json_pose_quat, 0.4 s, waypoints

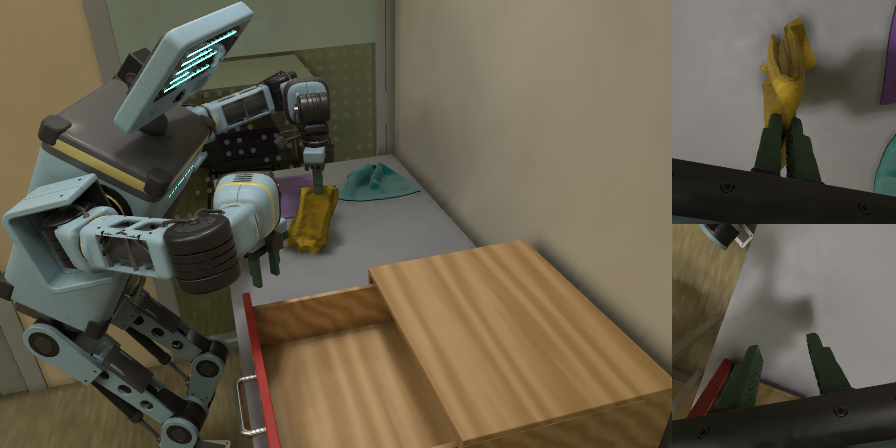R 366 -102 108, -1 1 -100, 51 86 0, 44. L 449 186 173, 0 0 -100, -2 100 0, 7. Base. Camera 637 -1071 793, -10 86 -50, 99 9 -5
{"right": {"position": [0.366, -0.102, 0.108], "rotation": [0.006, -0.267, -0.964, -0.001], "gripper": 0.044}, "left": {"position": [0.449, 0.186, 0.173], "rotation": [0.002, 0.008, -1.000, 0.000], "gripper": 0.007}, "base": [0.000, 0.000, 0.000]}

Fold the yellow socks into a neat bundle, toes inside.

{"left": {"position": [0.472, 0.268, 0.209], "rotation": [0.004, 0.105, -0.994, -0.001], "gripper": 0.006}}
